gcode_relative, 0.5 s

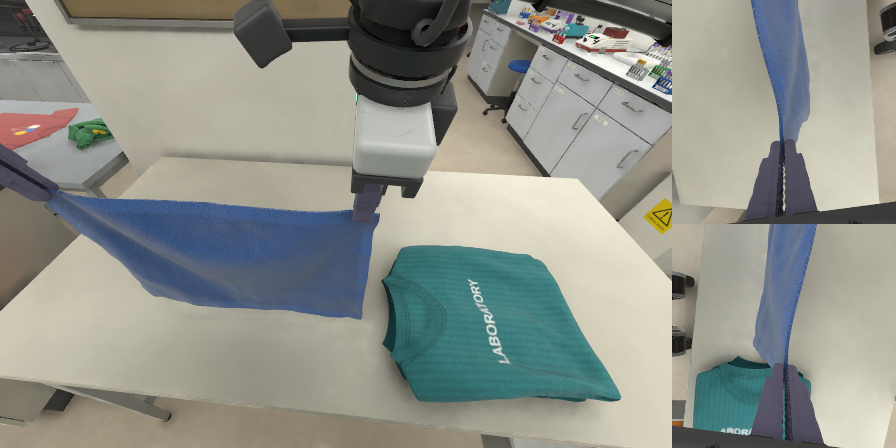R 389 -34 1153, 26 4 -96, 96 -8 26, 4. L 426 394 1155, 26 -5 -96, -96 8 -26, 4. Base. Head 0 46. Camera 151 0 1372, 70 0 -72, 0 -100 0

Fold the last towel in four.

T1 G91 G1 X0.0 Y0.0 Z0.0 A0.0 B0.0 C0.0 S6.2
T2 G91 G1 X0.1 Y0.0 Z0.0 A0.0 B0.3 C0.0 S6.1
